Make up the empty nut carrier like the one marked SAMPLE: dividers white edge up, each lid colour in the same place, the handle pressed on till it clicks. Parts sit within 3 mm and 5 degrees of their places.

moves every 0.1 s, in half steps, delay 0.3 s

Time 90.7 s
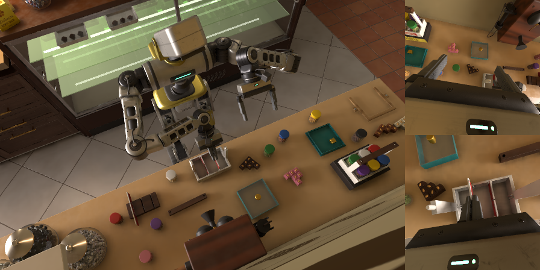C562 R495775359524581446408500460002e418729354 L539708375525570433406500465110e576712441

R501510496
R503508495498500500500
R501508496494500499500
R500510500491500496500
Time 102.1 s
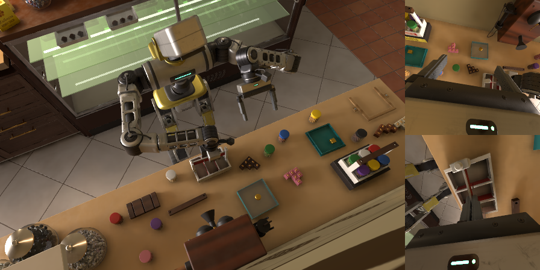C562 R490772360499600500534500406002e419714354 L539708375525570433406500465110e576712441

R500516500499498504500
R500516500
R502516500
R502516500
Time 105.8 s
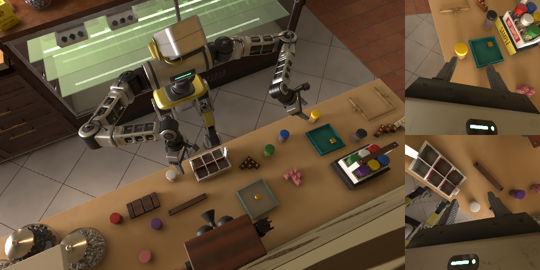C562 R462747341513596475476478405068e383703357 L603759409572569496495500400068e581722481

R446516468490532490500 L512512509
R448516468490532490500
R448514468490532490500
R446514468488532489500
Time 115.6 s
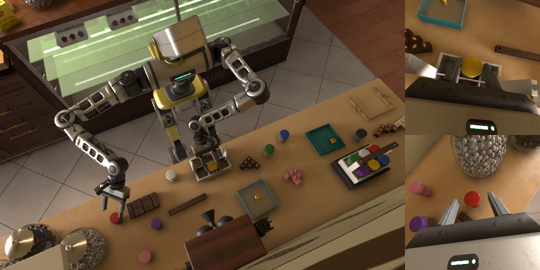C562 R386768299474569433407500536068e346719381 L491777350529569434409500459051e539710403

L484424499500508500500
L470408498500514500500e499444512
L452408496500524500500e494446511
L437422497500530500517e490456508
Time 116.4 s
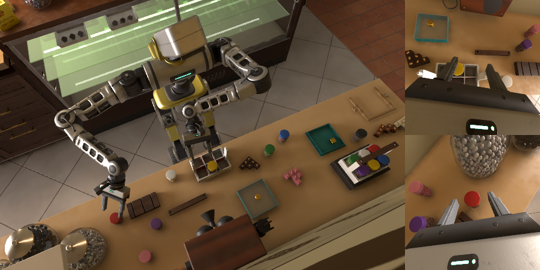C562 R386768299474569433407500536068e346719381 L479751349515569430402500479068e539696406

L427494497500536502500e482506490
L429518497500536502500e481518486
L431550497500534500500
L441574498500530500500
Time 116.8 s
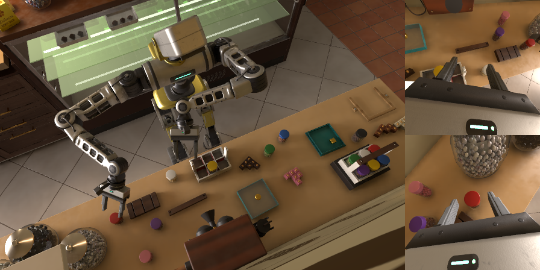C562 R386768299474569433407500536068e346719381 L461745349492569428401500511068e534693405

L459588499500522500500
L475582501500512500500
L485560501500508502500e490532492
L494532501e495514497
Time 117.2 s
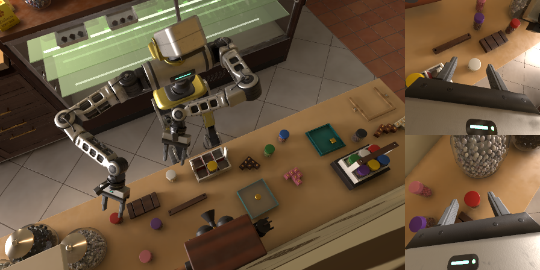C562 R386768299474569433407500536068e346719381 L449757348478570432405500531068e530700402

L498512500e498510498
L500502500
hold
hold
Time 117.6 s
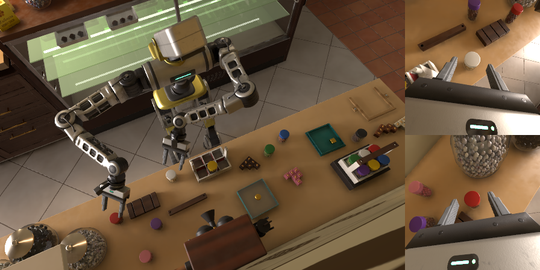C562 R386768299474569433407500536068e346719382 L446768348474569433407500536068e528708399

L496512491
L492526482
L489538475
L488540471
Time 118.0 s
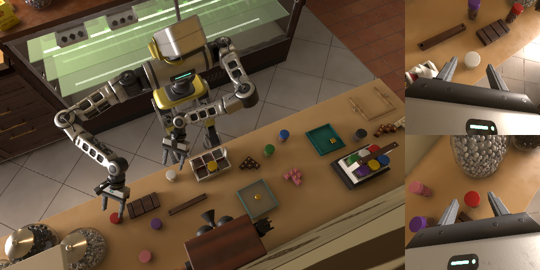C562 R386768299474569433407500536068e346718381 L446768348474569433407500536068e528708399

L491534476
L495522485
L497510493
hold
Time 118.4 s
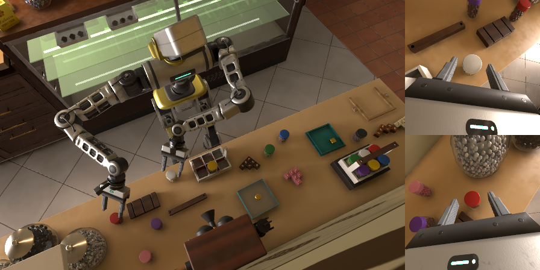C562 R386768299474569433407500536068e346718381 L443777343474569433407500536068e524714398

hold
L500500500500500500469
hold
hold
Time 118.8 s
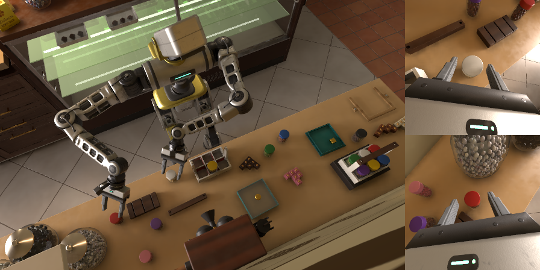C562 R386768299474569433407500536068e346718381 L443779341474569433407500536068e522717397

hold
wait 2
L502486500e498486500
L506468501500498500500e505470503
Re498502500 L520446511500490500500
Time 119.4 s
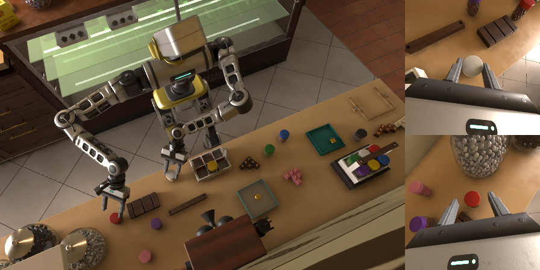C562 R386768299474569433407500536068e346718381 L443779341474569433407500536045e522717397

L533432526500480500500
L540438550500472500500
L542458572500468498500
L545472577500466498500
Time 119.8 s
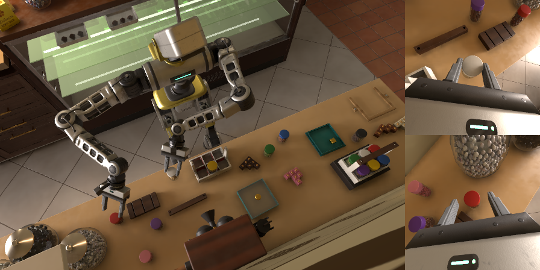C562 R386768299474569433407500536068e346719382 L446770343478569431405500531045e524711398

L548484572500466500500
L558490553500464500500
L567490533500464500500
L574492516500464498500e520486511
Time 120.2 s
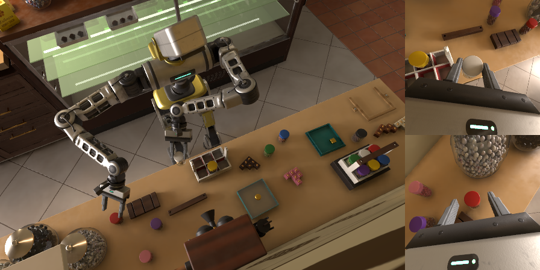C562 R386768299474569433407500536068e346718381 L456761358494569428400500508045e528704400

L581492505500464498500
L580492497500466500500
L573492493500470500500
L555496493500478500500
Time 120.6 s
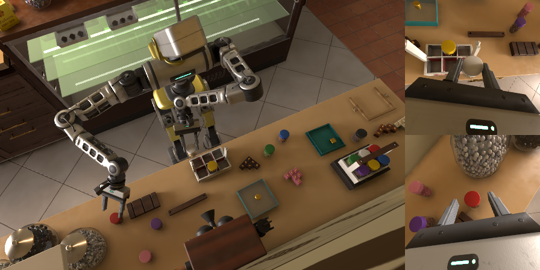C562 R386768299474569433407500536068e346719381 L471759364514569429402500481045e532701402

L536496495500486500500
L517498498
L504498499500498498500
hold
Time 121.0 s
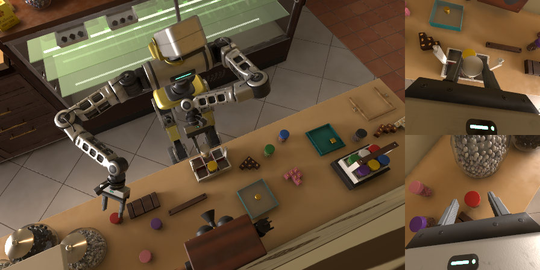C562 R386768299474569433407500536068e346719381 L485758363527570433407500462045e539701405

L498500500
L500502500
L500512498
L498524498
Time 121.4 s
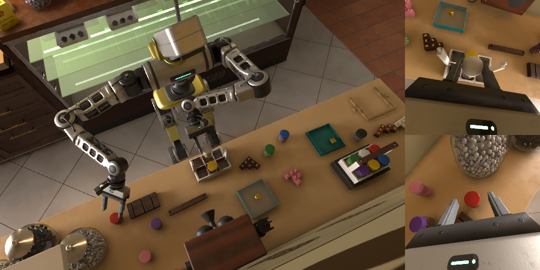C562 R386768299474569433407500536068e346719381 L486758362529570434408501460045e539701405

L498538498498500502500
L500546500
L500544500500500500500
L500540500
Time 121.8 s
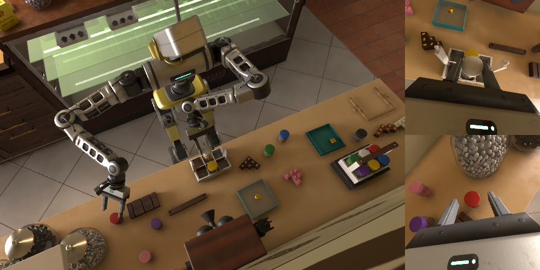C562 R386768299474569433407500536068e346719381 L486763362529569434408500460045e539704404

L500540500e491518494
L500540500e493516494
L500532502
L500522500
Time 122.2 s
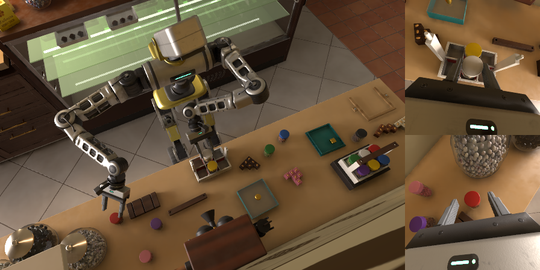C562 R386768299474569433407500536068e346719381 L486772362529569434408500460045e538709403

L500510500
hold
hold
R507502508 L500500500500500500510
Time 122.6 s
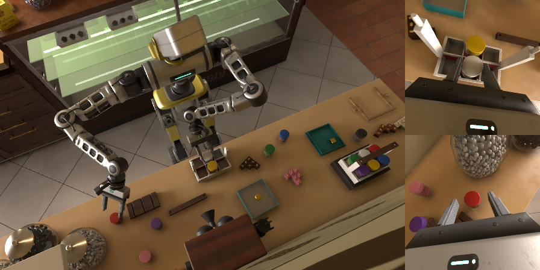C562 R386768299474569433407500536068e346718381 L486777362529569434408500460045e537712402

R512506511 L500500500500500500505
R506520499
R498532483 L500498500
R493538476 L500490500
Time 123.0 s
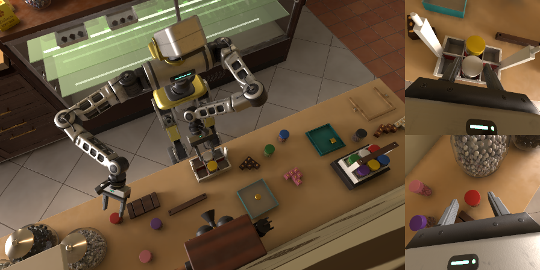C562 R387769300474569433407500536068e346719381 L486777362529569434408500460055e537712402

R492534478 L500476500
R494526482 L499452506
R495516487500500500469 L496434509
R497508495 L493428515
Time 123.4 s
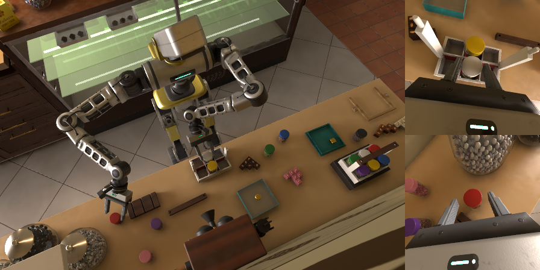C562 R387775296474569433407500536068e348720379 L486776362529569434408500460050e537711402

L492430517e502458509
R500502500 L495446515e500464508
L496468507
L498486502
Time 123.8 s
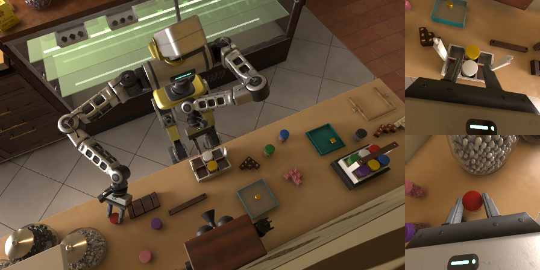C562 R386778294474569433407500536044e349721378 L485762365529569434408500460050e538705404

R500502500500500500490
L500500500
hold
hold
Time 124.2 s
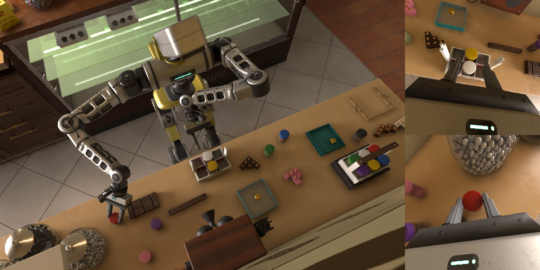C562 R386778294474569433407500536044e349721378 L484755366529569434408500460050e538699405

hold
R502488500500498500500 L514496503504502501500
R509470504500494500500 L531490507508502502500
R531446517500484500500 L558484515513504505500
R552432532500474500500 L579484521519506506518
R565428539500468500500 L595492527523506507500
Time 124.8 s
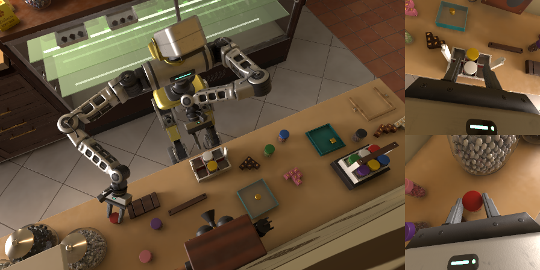C562 R386777294475569433406500535044e349721378 L486755367528570435408500461050e540699406

R569432540500464500500 L600502528525508507500e594506596
R571444540500464500500 L601512526525508507500e583514600
R571454542500464500500 L599518525523508507500e571522599
R571462542500464500500 L598522527525506507500e557526594
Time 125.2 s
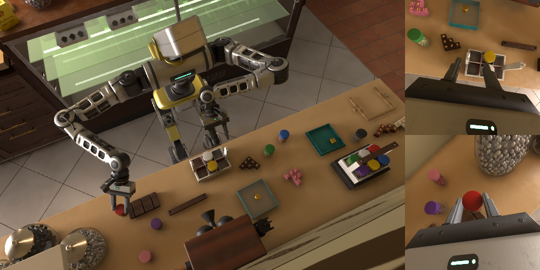C562 R400761302492569429401500512044e345718382 L507753372521582447406502466050e563699425

R571468542500462500500 L600522528525506507500e544524589
R571474542500462500500 L600524528523508507500e531520582
R571476542500464498500 L600524528523508507500e523522573
R570478544500464498500 L599520525523508507500e514520556
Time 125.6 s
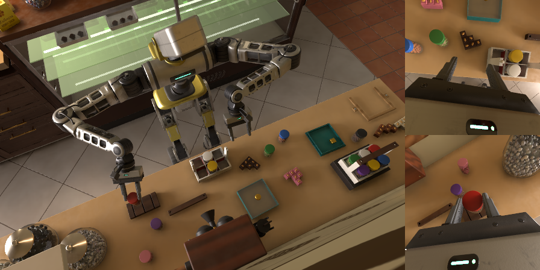C562 R416752312511569429401500484044e345716383 L529757378513591462404502471068e576704446

R570478544500464500500 L598522527523508505500
R568478543500464500500 L598522527523508505500
R570478546500464500500 L600522528525508507500
R570478546500464500500e519488480 L596520527523508507500
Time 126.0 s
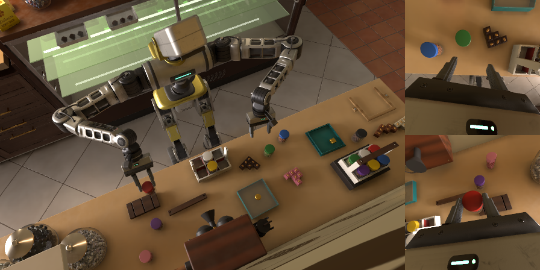C562 R431747321531569435410500457044e346715381 L551762384507597478403502477068e581709460

R570478546500464500500e521480478 L589518525522506505500
R568476545500462500500e524486476 L566512518516506503500
R568478547500462500500e526488475 L541508511510504502500
R568478547500464498500 L520504504
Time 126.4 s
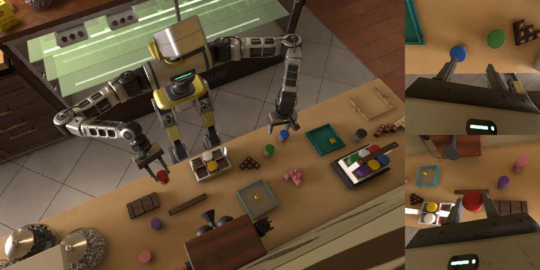C562 R445742330545569444423500437044e349714377 L570766389501600493402500482068e581711463

R568478547500464498500
R566478547500464500500
R566480547500464500500
R567486549500464500500 L500500500
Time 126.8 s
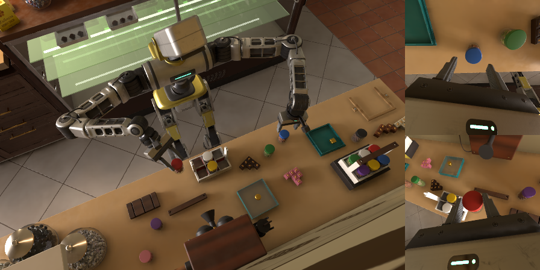C562 R460737340560569459443500418044e355710372 L578768391500600500401500484068e581711463

R565494549500464500500e549488472
R565508549500464500500e547492473
R564524546500464498500
R562548546500464498500
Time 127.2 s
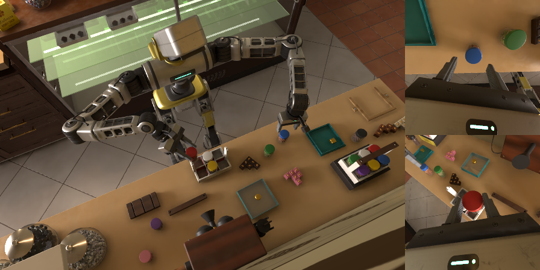C562 R477734352569570479472500404044e367707363 L578768391500600500401500484068e581711463

R560566546500466500500
R554576542500470500500
R545576536500474500500
R531560525500480500500
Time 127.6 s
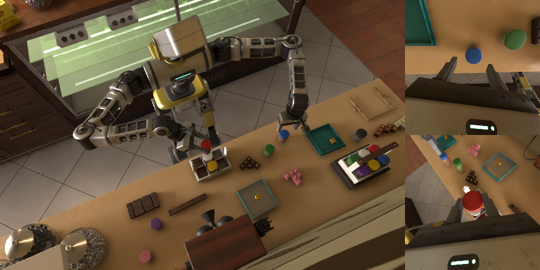C562 R489742362572569497495500400044e376709359 L578768391500600500401500484068e581712463

R519538516500488500500
R509516508500494500500
R503504503
hold
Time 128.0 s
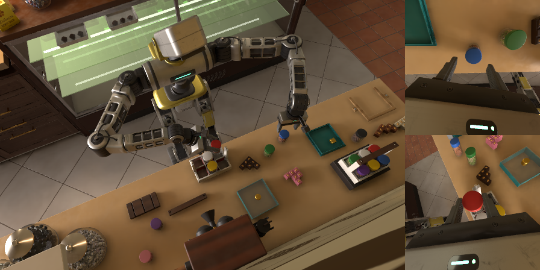C562 R498756368571569510513500401044e386717355 L578768391500600500401500484068e581712463

hold
R502510500
R504524501e504504499
R502538500
R500544500
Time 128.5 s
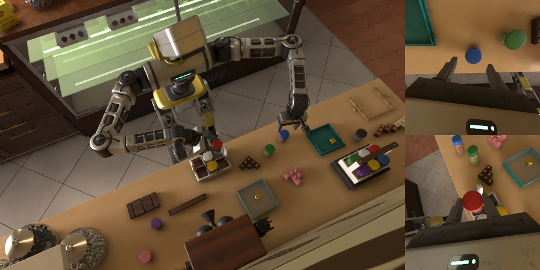C562 R499757369571569511515500401044e388718354 L578768391500600500401500484068e581712463

R500544502
R500540500
R500542500
R500540500
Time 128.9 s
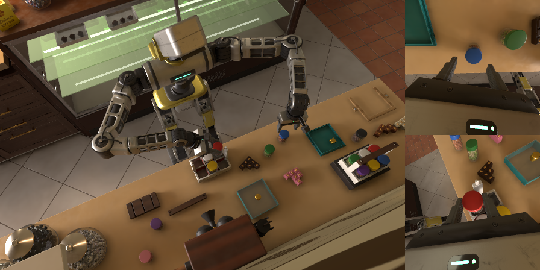C562 R499765369571569511515500401044e389721354 L578768391500600500401500484068e581712463

R500532500
R500522500
R500510500
hold
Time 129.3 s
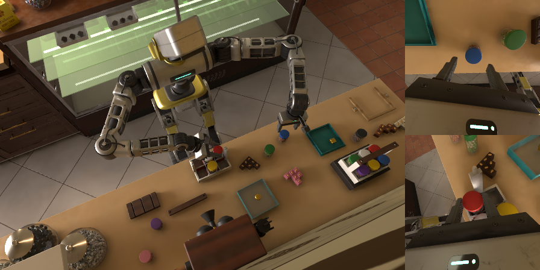C562 R499774369571569511515500401044e389726354 L578768391500600500401500484068e581712463

hold
R500502502500500500510 L499514496
R500502502500500500506 L499528494
L499542496
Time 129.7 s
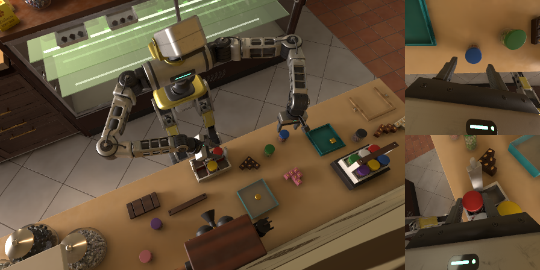C562 R499777369572569511515500401044e389728355 L578768391500600500401500484068e581712463

R500498500 L498548498
R500488498 L500542500
R498474498 L500528498500500500469e499502494
R494452499 L500512498
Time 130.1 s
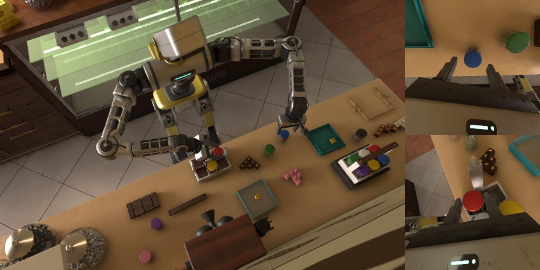C562 R499777369572569511515500401050e389728355 L578773390500600500401500484068e581713462

R490434500e488460499 L500502500
R484428499e485454501
R482430496e479462504 Le500500500
R486446499
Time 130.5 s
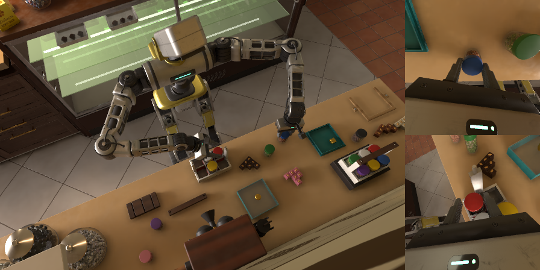C562 R499771369572569511515500401050e388725354 L578779390500600500401500484044e581714461

R492468498 L500500500500500500490
R496488499
hold
hold
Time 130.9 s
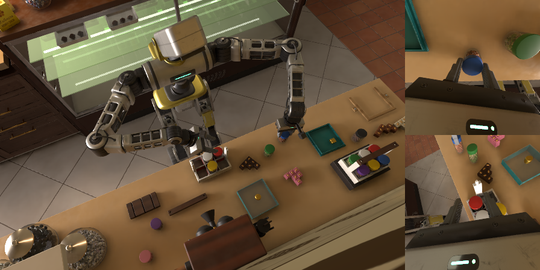C562 R495756369572569511515500401050e384717355 L578779390500600500401500484044e581714461

R500500500
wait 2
R492496488502506502500 L500486500
R483490476503512507500 L498466500500502500500
R469484456506518511500 L493440496500504500500
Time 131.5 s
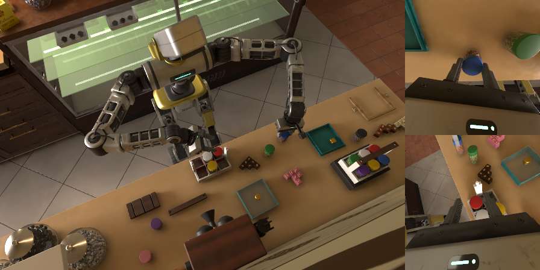C562 R495755369572569511515500401050e384716355 L578780390500600500401500484044e581714461

R455484441509524516500 L483424492500506500500
R447488431510528519500 L457426481500510500500
R446494429510530519518 L431436469500516500500
R444502429510530519500 L416448463500518500500
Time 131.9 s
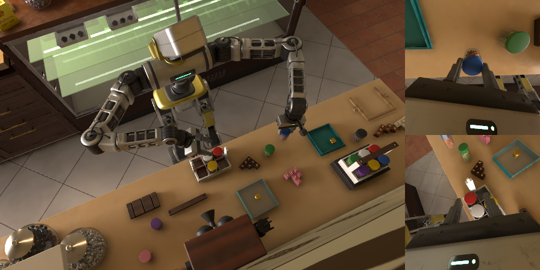C562 R490752362568573506504504400050e381714356 L577770389500600500401500486044e581712461

R444508429510530519500 L410456462502518500500e482472441
R445512431510530519500 L408458460500518500500e477466438
R445514431510532519500 L408460460500516500500
R443516430510532521500e495488503 L408460460500516500500
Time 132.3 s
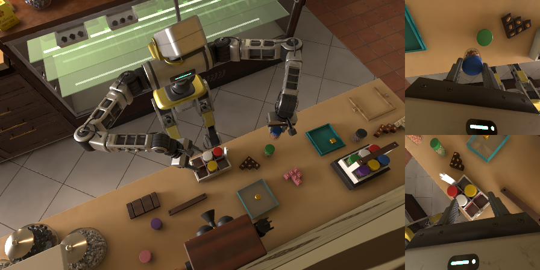C562 R477752346557582498481511403068e375712359 L561757383500600500400500498044e579707454

R443516430508530520500e502486500 L411460458500518500500
R445514431508530518500 L410460460500518502500
R445514431510530519500 L408460460500518502500
R445514431510530519500 L408460460500518500500
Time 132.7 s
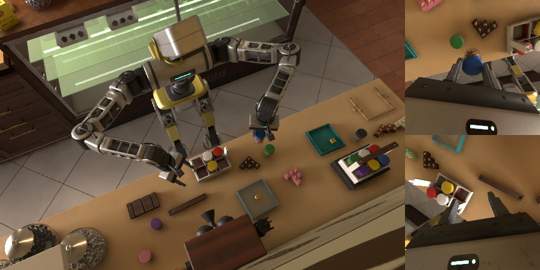C562 R463755329542591492454514413068e373709360 L539747373501600500401501513044e571699436

R443516432510530519500 L408460460500518500500
R443516432508530520500 L410466460500518500500
R445518433508530520500 L414482463500516500500
R445520433510530519500 L435522472498512500500
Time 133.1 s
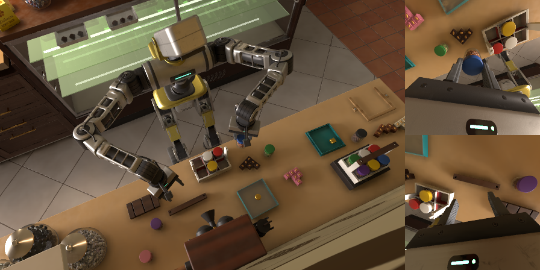C562 R453758315529595492435513425068e375709359 L521739365500600501403500525044e562695426

R445524433510530519500 L459562481498508502500
R446526435508530520500 L482588490500504502500
R452524440508526518500 L495594497
R463520455505520513500 L500572500
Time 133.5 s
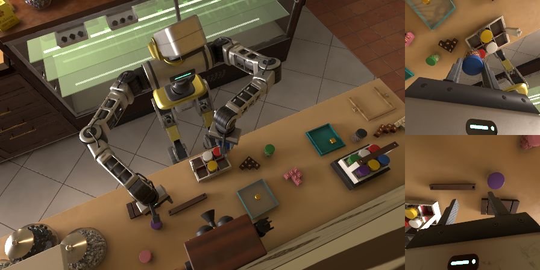C562 R440762301513599495419508443068e382709356 L504740358501600500406501535044e550693414

R475514472502514509500 L502544500
R486506487 L500520500
hold
hold
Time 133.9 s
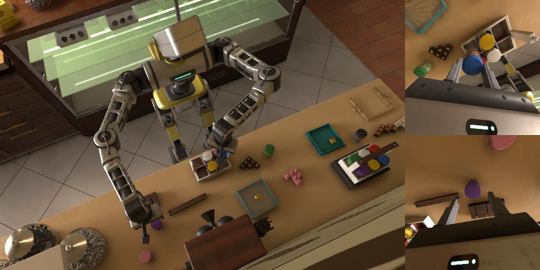C562 R431767290501600500409501458068e394711353 L503757357500600500407500536044e550702411

hold
L500510498
L501524496
L501538496
L500544500
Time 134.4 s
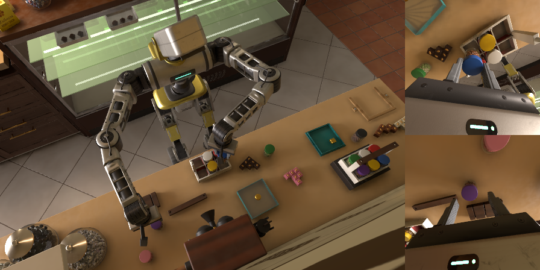C562 R429768289500600500409500460068e396712353 L503759357500600500407500536044e550703411

L500544500e500514498
L500542500
L498540500
L500540500
